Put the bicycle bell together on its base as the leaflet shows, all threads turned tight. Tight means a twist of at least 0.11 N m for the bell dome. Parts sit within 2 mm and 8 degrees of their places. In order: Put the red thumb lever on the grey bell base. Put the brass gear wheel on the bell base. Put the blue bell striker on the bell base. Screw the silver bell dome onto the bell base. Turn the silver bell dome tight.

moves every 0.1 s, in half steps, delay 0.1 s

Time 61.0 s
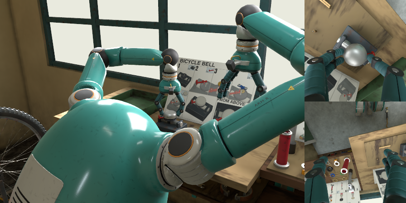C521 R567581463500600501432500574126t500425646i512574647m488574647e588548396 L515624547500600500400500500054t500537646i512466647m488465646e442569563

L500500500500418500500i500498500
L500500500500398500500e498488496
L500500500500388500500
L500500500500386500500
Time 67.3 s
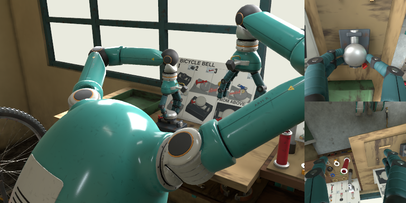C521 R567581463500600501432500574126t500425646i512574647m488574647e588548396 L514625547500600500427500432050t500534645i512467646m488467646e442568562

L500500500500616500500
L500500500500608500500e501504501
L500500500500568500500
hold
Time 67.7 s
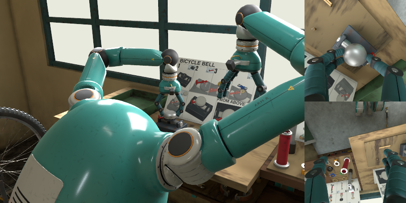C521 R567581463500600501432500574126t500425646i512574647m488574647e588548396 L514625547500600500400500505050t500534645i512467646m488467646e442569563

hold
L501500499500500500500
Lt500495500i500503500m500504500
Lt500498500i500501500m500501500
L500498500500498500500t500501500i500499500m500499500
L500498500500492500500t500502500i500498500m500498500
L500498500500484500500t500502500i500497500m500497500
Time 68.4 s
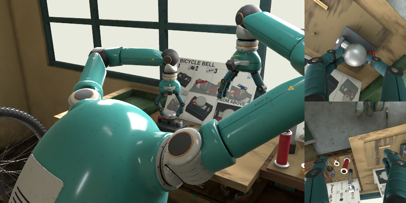C521 R567581463500600501432500574126t500425646i512574647m488574647e588548396 L514625547500600500400500509051t500535646i512467646m488466647e442569563

L500498500500466500500
L500500500500444500500t500501500
L500500500500416500500t500501500
L500500500500396500500i500499500e501488496
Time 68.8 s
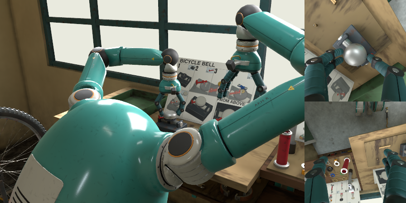C521 R567581463500600501432500574126t500425646i512574647m488574647e588548396 L514624547500600500401500483055t500537646i512465646m488464647e442569563

L500500500500388500500
L500500500500386500500
L500500500500386500500
L500500500500386500500e501488496
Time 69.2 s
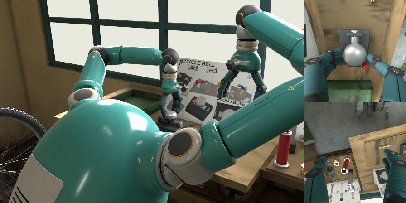C521 R567581463500600501432500574126t500425646i512574647m488574647e588548396 L514624547500600500444500417056t500537646i512464646m488464647e442567562

L500500500500386500500
L500498500500386500500
L500500500500386500500e501490496
L501500501501386501500
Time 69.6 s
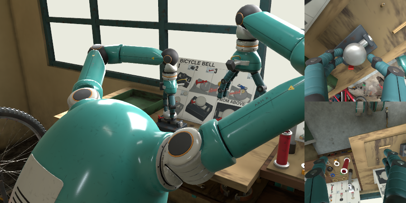C521 R567581463500600501432500574126t500425646i512574647m488574647e588547396 L514624547500600500526500404056t500537646i512464646m488464647e442565562

L500500500501386501500
L500500500500386500500e501490496
L500500500500386500500
L501500501500386500500
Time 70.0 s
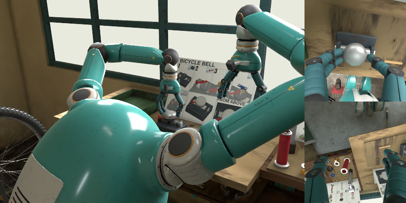C521 R567581463500600501432500574126t500425646i512574647m488574647e588548396 L515624547500600500590500456056t500537646i512464646m488464647e442563561

L501500501500386500500e501488496
L499500501500386500500
L499500501500386500500
L500500500500386500500e501492496
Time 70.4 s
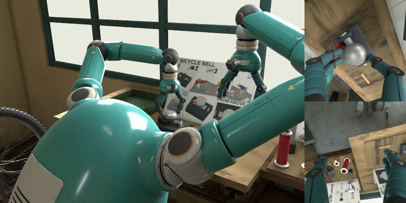C521 R567581463500600501432500574126t500425646i512574647m488574647e588547396 L515624548500600500592500540056t500537646i512464646m488464647e442561560

L500500500501386501500
L500500500501386501500e501484493
L499500501500386500500
L500498500500386500500
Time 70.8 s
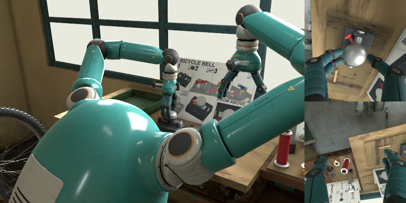C521 R567581463500600501432500574126t500425646i512574647m488574647e588548396 L515625548500600500530500595056t500537646i512464646m488464647e442559559

L499500499500386500500
L499500499500386500500e501486493
L500502500500386500500
L500502500500394500500
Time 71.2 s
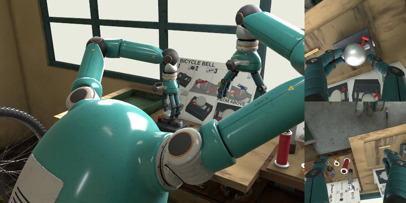C521 R567581463500600501432500574126t500425646i512574647m488574647e588548396 L514625547500600500448500585056t500537646i512464646m488464647e442557558

L499502501500434500500
L500500500500476500500
hold
L500500500
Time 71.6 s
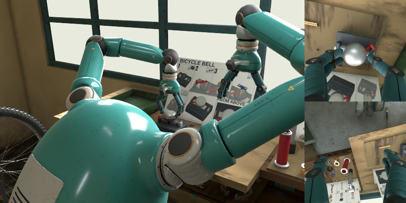C521 R567581463500600501432500574126t500425646i512574647m488574647e588548396 L514625547500600500413500549056t500537646i512464646m488464647e442556557

Lt500496500i500504500m500504500
Lt500495500i500505500m500505500
Lt500495500m500505500
Lt500499500i500501500m500501500
Lt500496499i500502500m500502500
Lt500493498i500505499m500505499
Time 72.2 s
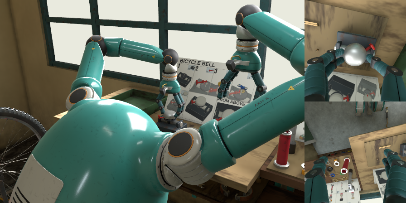C521 R567581463500600501432500574126t500425646i512574647m488574647e588548396 L514625547500600500413500549051t500535646i512467647m488466647e442556557

L500502500500504500500
L500502500500528500500t500493499i500506499m500506499
L500504500500556500500e501502501
L500504500500584500500
L500502500500604500500
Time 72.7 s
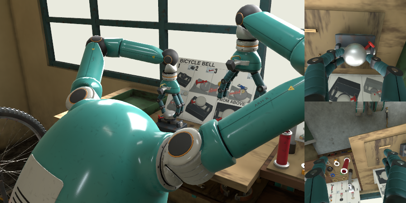C521 R567581463500600501432500574126t500425646i512574647m488574647e588548396 L514625547500600500425500566050t500534645i512467646m488467646e442556558

L500504500500614500500e502510504
L500504500500616500500
L500502500500616500500
L500504500499616501500
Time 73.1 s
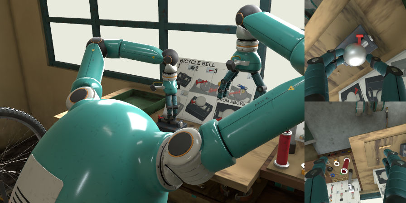C521 R567581463500600501432500574126t500425646i512574647m488574647e588548396 L515625548500600500497500600050t500534645i512467646m488467646e442558559

L500504500499616501500e503506503
L500502500500616500500
L500502500500616500500
L500504500500616500500
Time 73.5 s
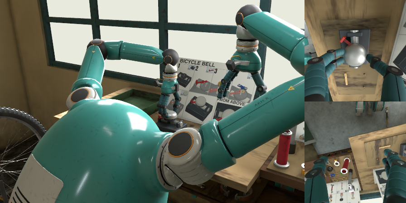C521 R567581463500600501432500574126t500425646i512574647m488574647e588548396 L515625548500600500574500567050t500534645i512467646m488467646e442560559

L500504500500614500500e500508503
L499502499500614500500
L499502499499616501500
L500504500499616501500e502508504
